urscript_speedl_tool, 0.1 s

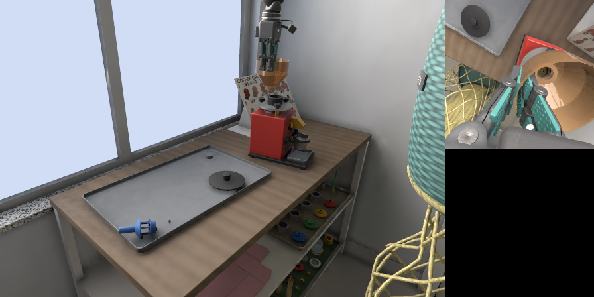R 161 172 1081, -1 100 0, 47 1 88, 7. Base. Camera 1327, 0 42 91, 100 -1 0

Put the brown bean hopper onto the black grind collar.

speedl(in_tool([-0.043, 0.029, 0.063, -0.03, 0.05, 0.07]), a=5)
rq_move(255)
set_base([0.000, 0.000, 0.00])
